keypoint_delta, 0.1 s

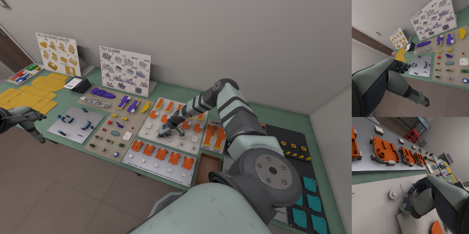R -70 748 381, 1 100 -1, -98 1 -17, 6, tips 15 25 90, 16 50 92, 5 36 62, -8 34 55. L -425 359 213, 0 100 0, 52 0 -85, 81, tips 13 10 103, 18 -89 104, 3 -89 105, -11 -90 102. Base. Head -31 54. Camera 747, 0 81 58, 100 0 0

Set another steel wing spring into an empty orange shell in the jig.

R501499500494500499505500501t500504498i500496498m501500497r500500498 L500500500500500500500500500 B500500500
